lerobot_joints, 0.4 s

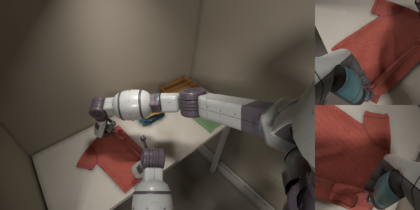R joints 74 24 -69 59 52 -76 -37, 826 -217 820, -4 -64 -77, 37 70 -61, 0, tips 11 53 151, 27 59 154, 9 56 79. L joints 31 7 -50 107 8 -97 123, 532 -165 812, 5 -64 -76, -46 -69 55, 0, tips 21 -45 154, 26 -63 155, 9 -56 79. Torso joints 540. Base. Camera 192 223 1701, 43 -60 -68, -82 -57 -2
{"right_j1.pos": 73.6, "right_j2.pos": 23.6, "right_j3.pos": -69.2, "right_j4.pos": 59.3, "right_j5.pos": 52.3, "right_j6.pos": -76.2, "right_j7.pos": -36.8, "right_grip.pos": 0, "right_thumb_x.pos": 10.9, "right_thumb_y.pos": 53.0, "right_thumb_z.pos": 150.7, "right_index_x.pos": 26.9, "right_index_y.pos": 59.4, "right_index_z.pos": 153.5, "right_middle_x.pos": 8.8, "right_middle_y.pos": 56.1, "right_middle_z.pos": 78.8, "left_j1.pos": 31.5, "left_j2.pos": 7.0, "left_j3.pos": -50.0, "left_j4.pos": 106.6, "left_j5.pos": 7.5, "left_j6.pos": -96.6, "left_j7.pos": 122.6, "left_grip.pos": 0, "left_thumb_x.pos": 20.5, "left_thumb_y.pos": -44.5, "left_thumb_z.pos": 153.8, "left_index_x.pos": 25.5, "left_index_y.pos": -63.2, "left_index_z.pos": 154.7, "left_middle_x.pos": 8.5, "left_middle_y.pos": -55.8, "left_middle_z.pos": 79.0, "t1.pos": 539.6, "forward.pos": 0.0, "left.pos": 0.0, "turn_left.pos": 0.0}

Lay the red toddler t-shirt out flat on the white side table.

{"right_j1.pos": 73.4, "right_j2.pos": 23.6, "right_j3.pos": -69.2, "right_j4.pos": 59.3, "right_j5.pos": 52.3, "right_j6.pos": -75.9, "right_j7.pos": -36.9, "right_grip.pos": 0, "right_thumb_x.pos": 23.5, "right_thumb_y.pos": 73.4, "right_thumb_z.pos": 143.4, "right_index_x.pos": 29.9, "right_index_y.pos": 37.3, "right_index_z.pos": 142.6, "right_middle_x.pos": 8.8, "right_middle_y.pos": 56.2, "right_middle_z.pos": 78.8, "left_j1.pos": 31.4, "left_j2.pos": 7.0, "left_j3.pos": -50.0, "left_j4.pos": 106.5, "left_j5.pos": 7.5, "left_j6.pos": -96.6, "left_j7.pos": 122.5, "left_grip.pos": 0, "left_thumb_x.pos": 24.1, "left_thumb_y.pos": -73.4, "left_thumb_z.pos": 143.1, "left_index_x.pos": 30.2, "left_index_y.pos": -36.6, "left_index_z.pos": 142.7, "left_middle_x.pos": 8.6, "left_middle_y.pos": -55.9, "left_middle_z.pos": 79.0, "t1.pos": 539.6, "forward.pos": 0.0, "left.pos": -0.1, "turn_left.pos": 0.0}
